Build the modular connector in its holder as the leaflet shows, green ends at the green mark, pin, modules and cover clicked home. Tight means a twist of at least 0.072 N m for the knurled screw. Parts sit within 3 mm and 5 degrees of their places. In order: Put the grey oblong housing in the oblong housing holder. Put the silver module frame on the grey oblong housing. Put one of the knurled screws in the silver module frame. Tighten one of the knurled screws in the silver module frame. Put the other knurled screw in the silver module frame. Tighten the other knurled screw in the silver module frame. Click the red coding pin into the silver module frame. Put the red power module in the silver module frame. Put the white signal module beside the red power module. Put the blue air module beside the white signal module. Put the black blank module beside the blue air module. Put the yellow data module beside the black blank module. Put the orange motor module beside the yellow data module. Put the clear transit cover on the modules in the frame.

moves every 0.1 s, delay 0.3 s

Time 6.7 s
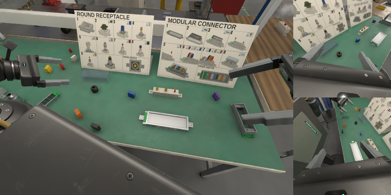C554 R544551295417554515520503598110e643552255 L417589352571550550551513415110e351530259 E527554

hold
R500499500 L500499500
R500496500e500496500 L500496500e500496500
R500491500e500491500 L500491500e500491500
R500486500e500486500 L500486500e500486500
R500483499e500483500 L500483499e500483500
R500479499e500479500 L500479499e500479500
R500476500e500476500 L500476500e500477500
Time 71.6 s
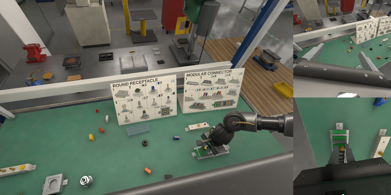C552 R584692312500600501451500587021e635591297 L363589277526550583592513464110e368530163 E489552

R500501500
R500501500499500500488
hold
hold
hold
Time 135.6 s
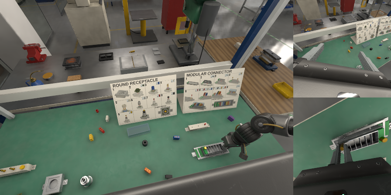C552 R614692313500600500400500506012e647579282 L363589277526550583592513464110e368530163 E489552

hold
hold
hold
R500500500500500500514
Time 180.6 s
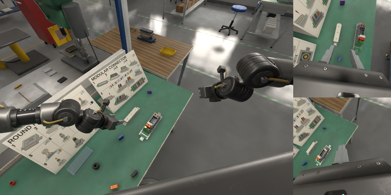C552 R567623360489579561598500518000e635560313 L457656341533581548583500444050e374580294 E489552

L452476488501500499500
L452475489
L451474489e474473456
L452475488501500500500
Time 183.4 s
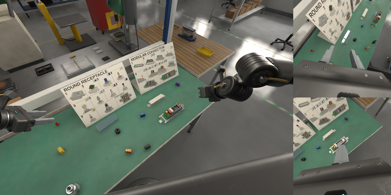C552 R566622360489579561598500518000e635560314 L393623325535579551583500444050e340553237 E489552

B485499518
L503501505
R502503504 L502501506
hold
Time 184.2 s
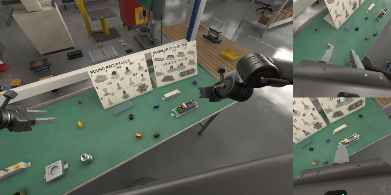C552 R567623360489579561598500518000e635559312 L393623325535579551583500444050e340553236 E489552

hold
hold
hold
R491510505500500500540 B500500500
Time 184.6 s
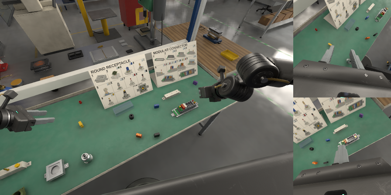C552 R567622360489579561598500518000e635560314 L393623325535579551583500444050e340553238 E489552

R482520511499500500540
R475530517499499500540
R471534521499499500540
R468538523499499500535
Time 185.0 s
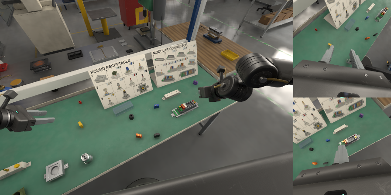C552 R564625362489579561598500518003e631563317 L393623325535579551583500444050e340553237 E489552

R467538522499499499500
R467539521
R466538522499499500500e469525514
R467539523e468523512
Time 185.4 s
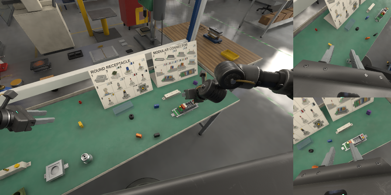C552 R554638369488580559598501519054e624571322 L393623325535579551583500444050e340553237 E489552

R467539523499499500500
R467539523
R467538523499499500500
R469537521
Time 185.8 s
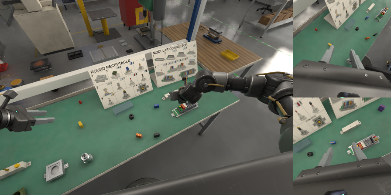C552 R540654379489581557598500520060e610582328 L393623325535579551583500444050e340553237 E489552

R471534519500499500500
R475532515500499500500
R480530513499499500500
R488527509
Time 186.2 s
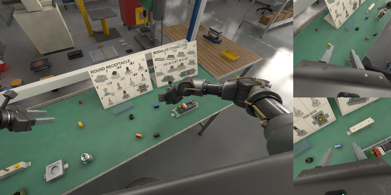C552 R525673389488582556598500521060e589593332 L393623325535579551583500444050e340553237 E489552

R493523505
R498514502
hold
hold
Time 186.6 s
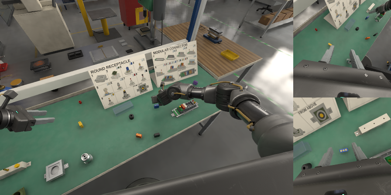C552 R517686394488583554598500522060e578599332 L393623325535579551583500444050e340553237 E489552

hold
hold
R500509500500500500486
R500518500
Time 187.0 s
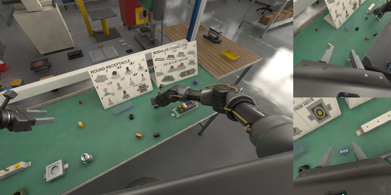C552 R517688395488583555598500522060e577599332 L393623325535579551583500444050e340553237 E489552

R500521500
R500519500
R500515500
R500512500
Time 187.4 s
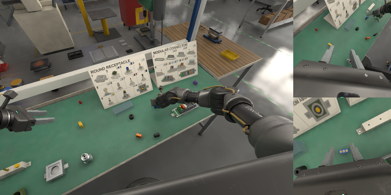C552 R517694395488583555598500522046e575602331 L393623325535579551583500444050e340553237 E489552

R500507500
hold
hold
R501500500500500500460
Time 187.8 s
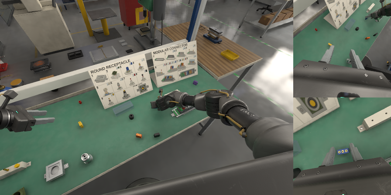C552 R517699395488583555598500522046e572605330 L393623325535579551583500444050e340553237 E489552

R501500500500500500460
R500500500500500500460
R500500500500500500490
R500499500500500500490
R500494500500500500490
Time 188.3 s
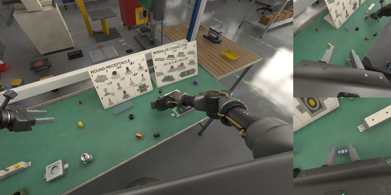C552 R517699395488583555598500522033e571605329 L393623325535579551583500444050e340553237 E489552

R500487500
R500480500
R500477499
R500483500
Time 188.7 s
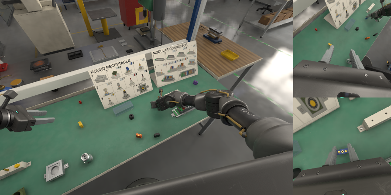C552 R517698395488583555598500522033e572604330 L393623325535579551583500444050e340553237 E489552

hold
hold
hold
R502487499
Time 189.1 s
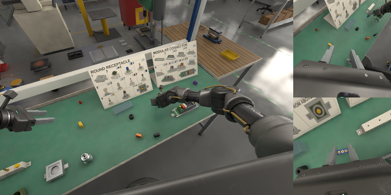C552 R517690395488583555598500522033e576601332 L393623325535579551583500444050e340553237 E489552

R507474499500502500500
R522471499500514500500
R538477498500527500500
R549486497500535500500
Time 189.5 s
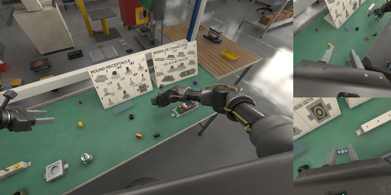C552 R518686395488583555598500521033e578600332 L393623325535579551583500444050e340553237 E489552

R554494497500538500500
R556500495500539500500
R557501494500538499500
R555501493500537499500
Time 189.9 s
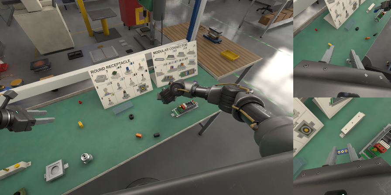C552 R537678394513583554597501476033e585600330 L393623325535579551583500444050e340553237 E489552

R550501493499535499500e491508497
R543502493499531500500
R538503494500527500500
R531506495500520499500
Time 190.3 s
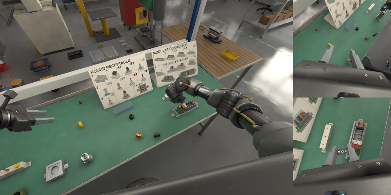C552 R559678391539583540571501430033e584605326 L393623325535579551583500444050e340553237 E489552

R523506496500513499500
R512504498500506500500
R504502499
hold
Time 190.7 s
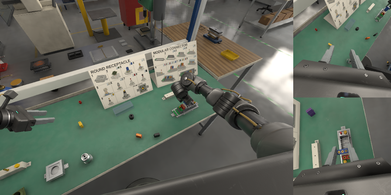C552 R572680389549583527548500413033e583606326 L393623325535579551583500444050e340553237 E489552

R500500499
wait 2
R500501500
R500503500499500500500
R500507500
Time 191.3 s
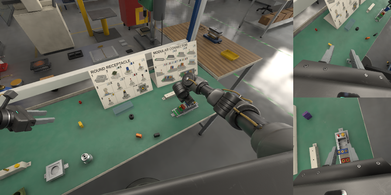C552 R574680389550583526546501411033e583606326 L393623325535579551583500444050e340553237 E489552

R500510501
R500511500
R500510500
R501508499
